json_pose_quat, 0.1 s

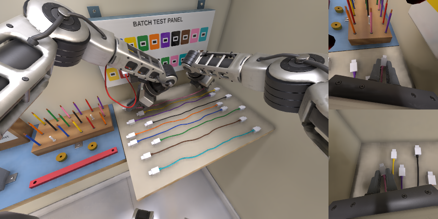R 663 -104 27, 46 -41 -79, -66 -75 0, 15. L 474 213 24, -15 72 -67, 98 20 0, 15. Base. Head 9 46. Camera 120 13 396, 69 11 -71, 15 -99 0
{"right": {"position": [0.663, -0.104, 0.027], "rotation": [0.116, 0.884, -0.334, 0.305], "gripper": 0.015}, "left": {"position": [0.474, 0.213, 0.024], "rotation": [0.314, -0.577, -0.710, -0.255], "gripper": 0.015}, "base": [0.000, 0.000, 0.000], "head": [0.153, 0.796]}

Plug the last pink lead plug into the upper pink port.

{"right": {"position": [0.647, -0.114, 0.048], "rotation": [0.112, 0.889, -0.323, 0.306], "gripper": 0.000}, "left": {"position": [0.456, 0.200, 0.046], "rotation": [0.314, -0.582, -0.703, -0.260], "gripper": 0.000}, "head": [0.151, 0.793]}
